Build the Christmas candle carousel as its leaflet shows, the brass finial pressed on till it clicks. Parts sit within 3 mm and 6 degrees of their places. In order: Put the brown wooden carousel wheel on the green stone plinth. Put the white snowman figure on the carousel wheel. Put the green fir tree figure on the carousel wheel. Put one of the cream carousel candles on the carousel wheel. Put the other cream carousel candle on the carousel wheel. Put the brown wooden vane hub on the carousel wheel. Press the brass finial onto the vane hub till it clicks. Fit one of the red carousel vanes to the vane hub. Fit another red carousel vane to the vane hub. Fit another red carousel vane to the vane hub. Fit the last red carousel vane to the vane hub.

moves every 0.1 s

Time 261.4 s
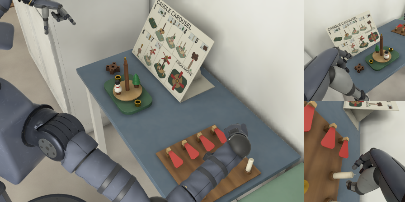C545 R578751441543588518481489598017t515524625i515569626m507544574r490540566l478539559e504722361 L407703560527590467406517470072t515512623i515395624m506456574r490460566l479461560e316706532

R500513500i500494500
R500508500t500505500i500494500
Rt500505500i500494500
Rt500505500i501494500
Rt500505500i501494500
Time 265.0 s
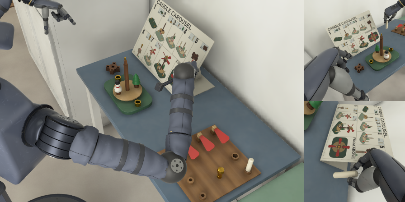C545 R538730504542589519478490597004t516532624i517558625m507545563r490543556l478542551e515721400 L407703560527590467406517470072t515512623i515395624m506456574r490460566l479461560e316706532

R463501542
R462501541500499500500
R461501541
R460502540500499500500
R458503538
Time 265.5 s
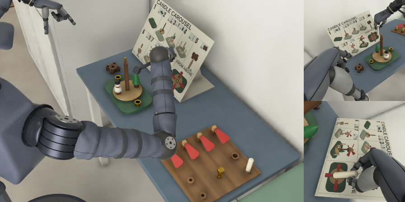C545 R518731527542589519477490597004t516532624i517558625m507545563r490543556l478542551e509725424 L407703560527590467406517470072t515512623i515395624m506456574r490460566l479461560e316706532

R457503536501499500500
R456503534
R455504533500499499500
R453507530
R451508526501499500500
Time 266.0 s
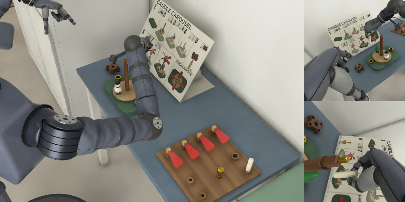C545 R494732546542588520476490596004t516532624i517558625m507545563r490543556l478542551e498726444 L407703560527590467406517470072t515512623i515395624m506456574r490460566l479461560e316706532

R449511519
R448513512500499500500
R452517502500499500500
R457520493
R470517489
